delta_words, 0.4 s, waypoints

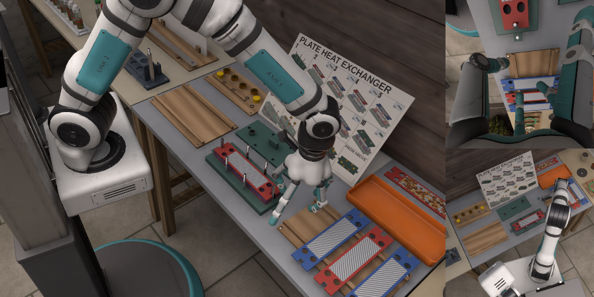R 205 754 590, 0 100 1, 92 1 -39, 68, tips 0 -42 147, 109 -35 133, 25 35 147, -25 34 146, -112 -37 129. Base. Camera 886, 1 71 70, 100 -2 0

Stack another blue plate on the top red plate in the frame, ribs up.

R right 67 down 12 near 39 cw 21 open 1t500500500i504499496m500500500r500501500l500500500 B500500500
